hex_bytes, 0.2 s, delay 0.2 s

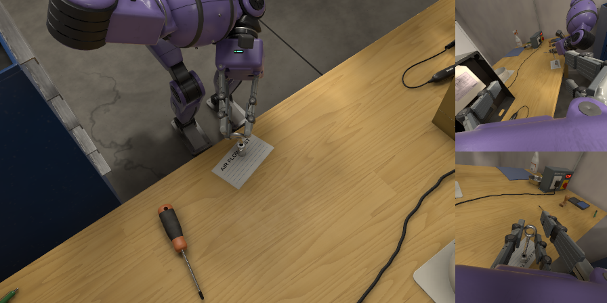R -54 709 486, -9 37 -92, -99 0 10, 29. L 274 556 820, -42 20 -88, -89 11 45, 128. Camera 841, -9 85 52, 99 10 0

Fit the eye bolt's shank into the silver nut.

7D97FF809800800800D30800800800800800800000
